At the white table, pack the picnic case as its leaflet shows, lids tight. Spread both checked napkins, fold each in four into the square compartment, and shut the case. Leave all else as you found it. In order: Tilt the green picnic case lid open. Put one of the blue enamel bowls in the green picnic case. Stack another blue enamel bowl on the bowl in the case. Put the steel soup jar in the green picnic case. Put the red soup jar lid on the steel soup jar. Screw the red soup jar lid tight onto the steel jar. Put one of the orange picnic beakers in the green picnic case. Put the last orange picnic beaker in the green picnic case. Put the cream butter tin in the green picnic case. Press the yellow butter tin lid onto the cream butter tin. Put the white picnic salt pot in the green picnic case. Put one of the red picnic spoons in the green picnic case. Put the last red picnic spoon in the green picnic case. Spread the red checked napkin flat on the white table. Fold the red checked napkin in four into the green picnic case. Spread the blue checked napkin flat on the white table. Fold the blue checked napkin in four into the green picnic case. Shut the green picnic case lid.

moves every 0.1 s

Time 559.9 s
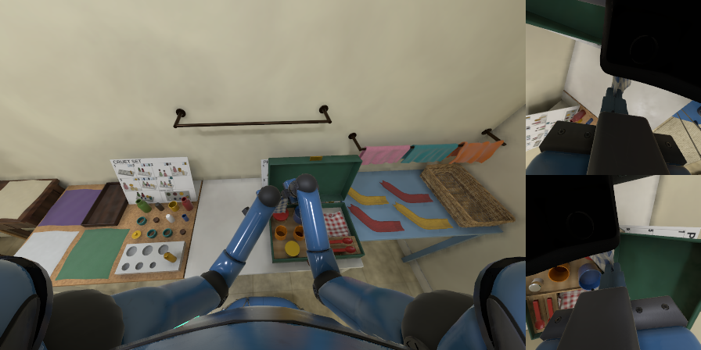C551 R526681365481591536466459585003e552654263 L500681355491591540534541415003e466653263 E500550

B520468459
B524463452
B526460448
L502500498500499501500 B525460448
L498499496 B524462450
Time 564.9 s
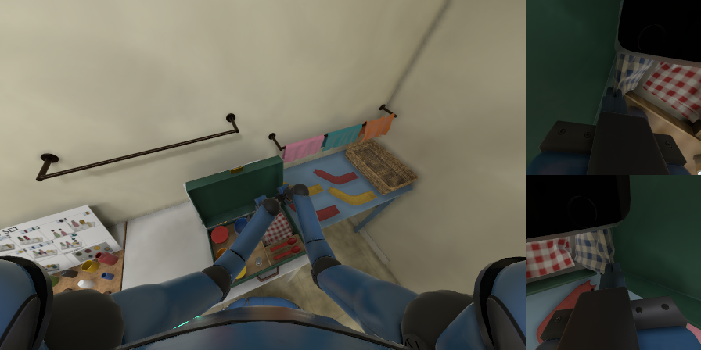C551 R518710381466584543457445572003e548651270 L494710367478584550543554428003e463652264 E500550

hold
hold
hold
R500492502
L501500499
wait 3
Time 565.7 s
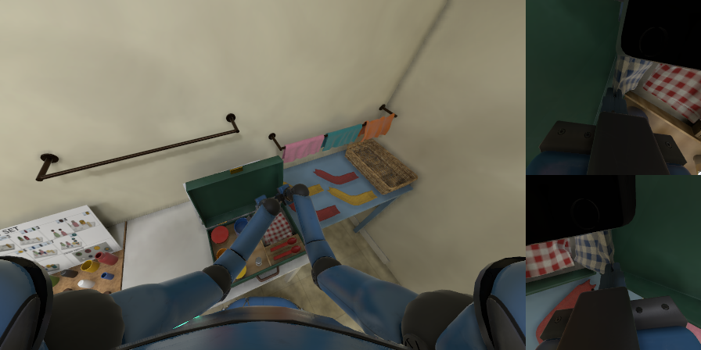C551 R518710381466584543457445572003e548651270 L494709368478584550543554428003e463652264 E500550

hold
R500494499502500500500 L501501495
R502496496501501500500 L502502492500501500500
R504499490500503499500 L503503489499502500500
R506502485500504499500 L505506486499503500500
R506505483500504499500 L506509484498504500500
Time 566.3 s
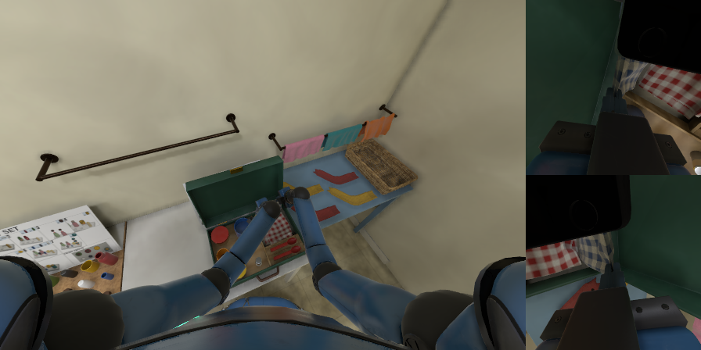C551 R520712377469585543459447574003e549653265 L495711364480584550541554426003e462653261 E500550

R506507484499504498500 L506510484497504499500
R506510484498504498500 L505512486497503499500
R506513484498503498500 L504514487497503499500
R506515484497503498500 L504514487497503499500
R505514485497503498500 L505513487497503499500
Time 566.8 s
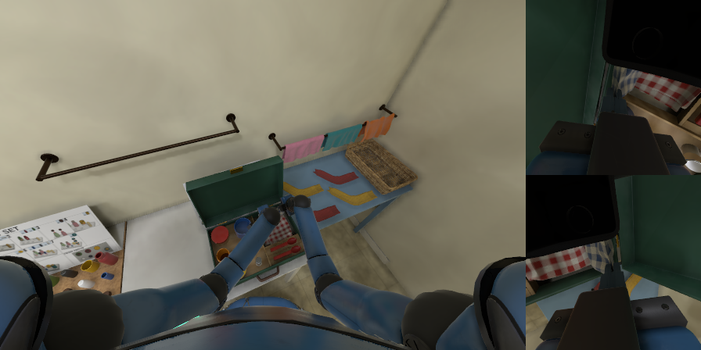C551 R524717369475587542463451579003e550655259 L498718357484587546537548421003e461654258 E500550

R505514484497503498500 L505513487497503499500
R506513484497503498500 L505513486496502499500
R506513484496502498500 L505513486496502499500
R505513485496502498500 L504512487497501499500
R504511487497501498500 L503511489497501499500
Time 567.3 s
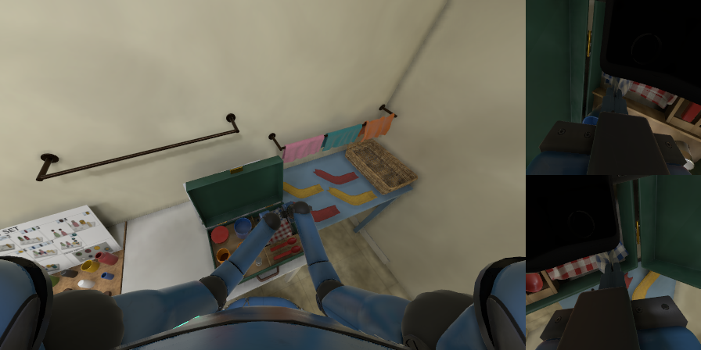C551 R527724361480591537465458584003e550656255 L500725351488591541535542417003e461654257 E500550

R503509490498501499500 L503508490497501499500
R502506493 L503505492
R501504494499500499500 L502503495499501500500
R501502496 L501501497
R500501498500500500500
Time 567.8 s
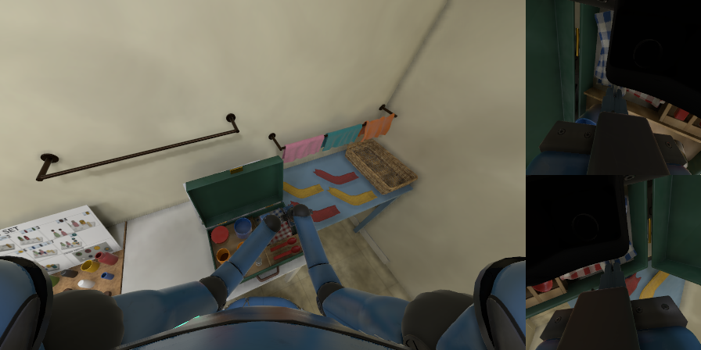C551 R528727358482592534465461585003e550656254 L502727348489592538535539415003e461654257 E500550

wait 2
R500500498
hold
R500501497 L500501497
R501503496 L501503495
R502506493499500499500 L502506492499500499500
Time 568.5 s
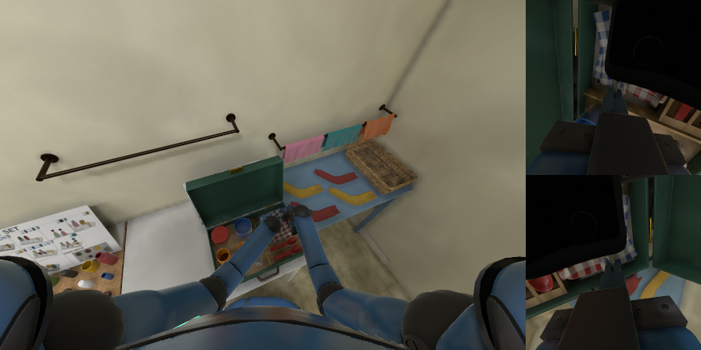C551 R528728358482592534465461585003e550656253 L502728347490592538535539415003e461654257 E500550

R503508490498500499500 L504508490498500499500
R504510488498500499500 L505510488497500500500
R505511487498501499500 L505510487497500499500
R505511487498501498500 L505510486497500499500
R505510486497500498500 L504510485497500499500
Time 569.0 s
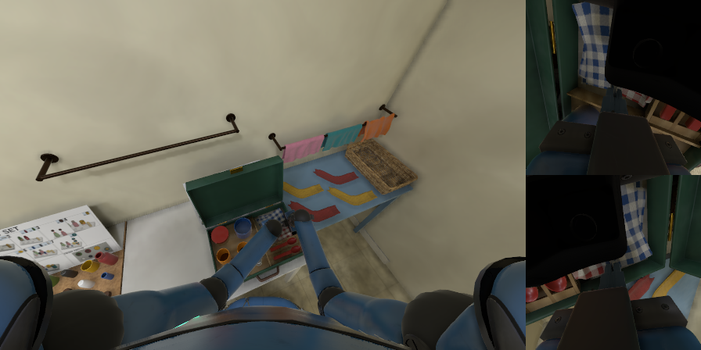C551 R530733353484594531465465587003e551657251 L504733342491594533535534413003e461654256 E500550

R504510485497500499500 L505509485498500499500
R504510486497500499500 L505509485497500499500
R505508488498500499500 L505508487497500499500
R504506489498500499500 L504506489498500499500
R503505491498500499500 L503504491498500500500
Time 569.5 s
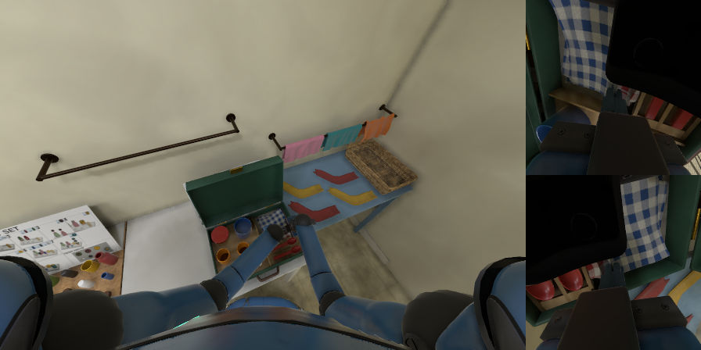C551 R533737346486596525464471589003e551657248 L506738335493596528536529411003e461654255 E500550

R502503493 L502502493
R501502495499500499500 L502501495499500499500
hold
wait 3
L500500498
hold
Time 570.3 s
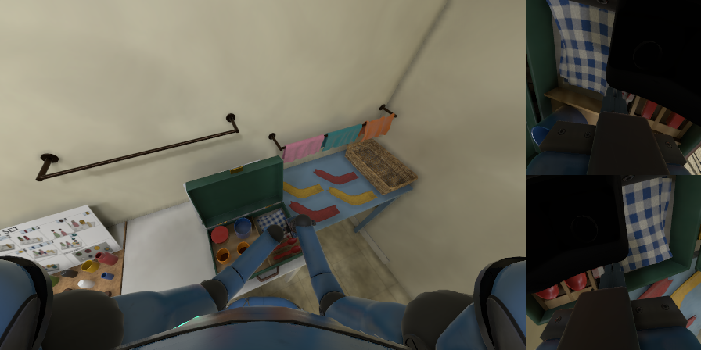C551 R533738345487596524464473589003e551657248 L507738334493596527537527411003e461654255 E500550

R500501498
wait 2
R500500498500500500515 L500500497500500501515
R500500497
L501500497
R501500497 L501499497
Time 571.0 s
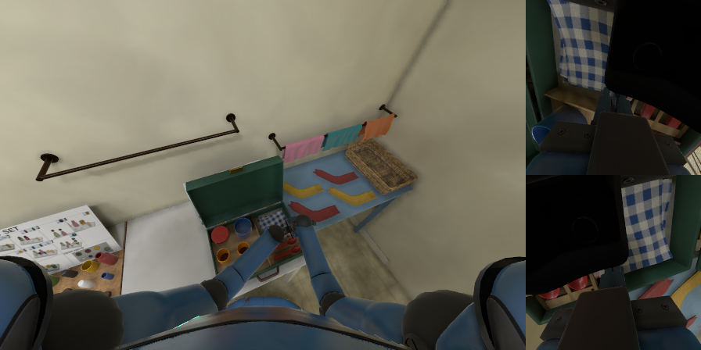C551 R533738344487596524464473589010e551657247 L507738334493596527537527411018e461654255 E500550

R501498496 L501498496
R501497495 L501497494
R501496494 L502495493
R502494492501500500508 L503493492500500500508
R503491491 L503491491
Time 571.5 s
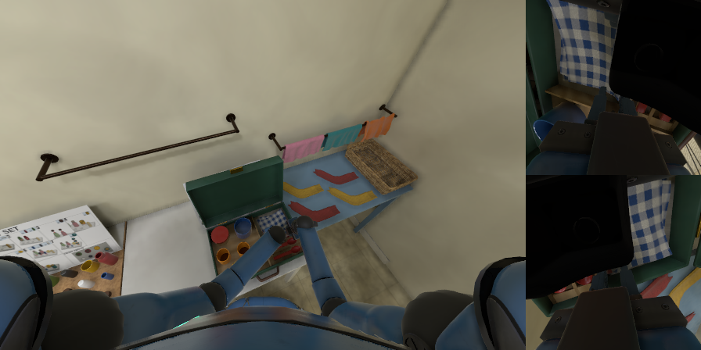C551 R534735342487596525464472589026e552658244 L508735332493596527537527411026e460655253 E500550

R503490490 L503489490
R503487490499500500500 L504487490500501499500
R503484490498500499500 L504484490499500499500
R502478493 L503478492
R501473494 L502472494
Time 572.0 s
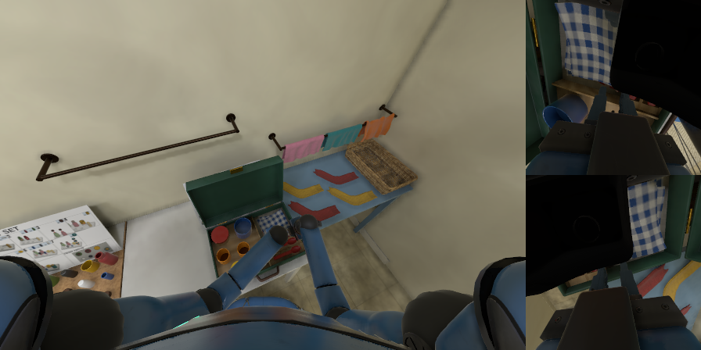C551 R536726338488596523464474589026e552658239 L510726328494596526537526411026e458656250 E500550

R501470496 L501470495
R500469498 L501469497
R500472499 L500471499
R499476500 L500475500
R499482500 L500482500
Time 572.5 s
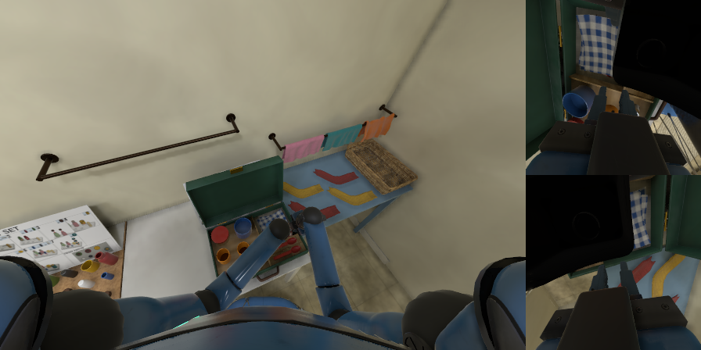C551 R536708338488596523464474589026e552658238 L510708328494596526537526411026e457656249 E500550

R499489500 L500488500
R499495499
hold
R500501498 L501501498
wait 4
R499502498 L501501497
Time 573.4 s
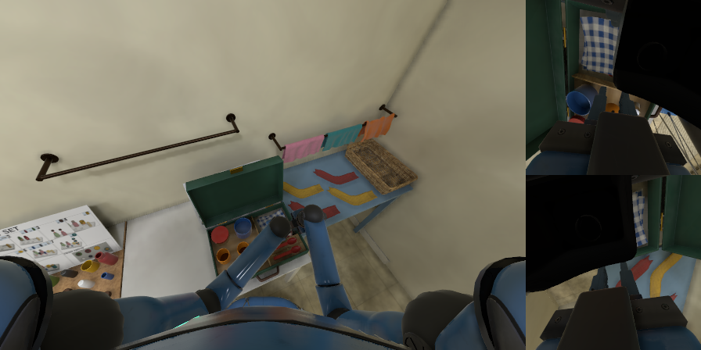C551 R536706338487597523464474589026e552658238 L510706328494596526537526411026e458656249 E500550

hold
hold
hold
R499497500500502501506 L495499497500500500505
R496493501500505502520 L488497495500499500519
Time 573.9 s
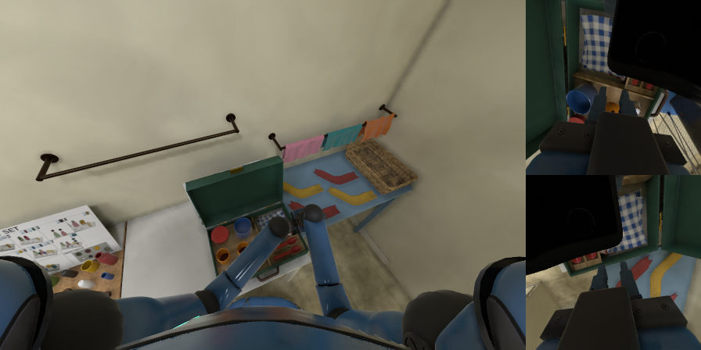C551 R536706338487596523465474590026e552658239 L509706328494596525537526411026e457656248 E500550

R492486503500508504500 L479494492500498500500
R489480504499511505535 L470490491500498500535
R487477506499514505500 L465489489499497500500
R485477507499515506540 L463490489499496500530
R484476507500514506500 L463492490500497501500
